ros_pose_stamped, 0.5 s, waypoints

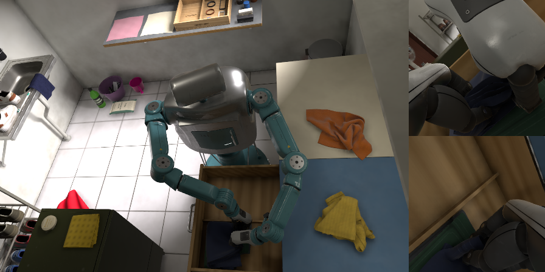R 559 89 748, 29 -36 -89, 4 93 -37, 0, tips 14 36 125, 22 50 125, 8 51 126. L 622 85 749, 1 -27 -96, -4 96 -27, 0, tips 22 -45 123, 21 -59 126, 5 -49 123. Base. Camera 1018 292 2121, -56 -22 -79, -5 97 -24
right_pose: {position: {x: 0.5587, y: 0.0890, z: 0.7478}, orientation: {x: -0.007, y: 0.971, z: -0.189, w: 0.146}}
right_gripper: {position: 0.0000}
right_thumb: {thumb_x: 0.0144, thumb_y: 0.0358, thumb_z: 0.1247}
right_index: {index_x: 0.0219, index_y: 0.0496, index_z: 0.1254}
right_middle: {middle_x: 0.0078, middle_y: 0.0506, middle_z: 0.1261}
left_pose: {position: {x: 0.6223, y: 0.0848, z: 0.7490}, orientation: {x: -0.022, y: 0.990, z: -0.139, w: 0.003}}
left_gripper: {position: 0.0000}
left_thumb: {thumb_x: 0.0225, thumb_y: -0.0447, thumb_z: 0.1226}
left_index: {index_x: 0.0213, index_y: -0.0594, index_z: 0.1264}
left_middle: {middle_x: 0.0049, middle_y: -0.0487, middle_z: 0.1227}
base: {forward: 0.0000, left: 0.0000, turn_left: 0.000}

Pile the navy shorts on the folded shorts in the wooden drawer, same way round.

right_pose: {position: {x: 0.5599, y: 0.0941, z: 0.7438}, orientation: {x: -0.004, y: 0.971, z: -0.191, w: 0.142}}
right_thumb: {thumb_x: 0.0164, thumb_y: 0.0478, thumb_z: 0.1187}
right_index: {index_x: 0.0204, index_y: 0.0481, index_z: 0.1224}
right_middle: {middle_x: 0.0053, middle_y: 0.0531, middle_z: 0.1231}
left_pose: {position: {x: 0.6233, y: 0.0912, z: 0.7433}, orientation: {x: -0.022, y: 0.990, z: -0.138, w: 0.003}}
left_thumb: {thumb_x: 0.0175, thumb_y: -0.0477, thumb_z: 0.1191}
left_index: {index_x: 0.0208, index_y: -0.0519, index_z: 0.1219}
left_middle: {middle_x: 0.0039, middle_y: -0.0582, middle_z: 0.1237}
base: {forward: -0.0001, left: 0.0000, turn_left: 0.000}
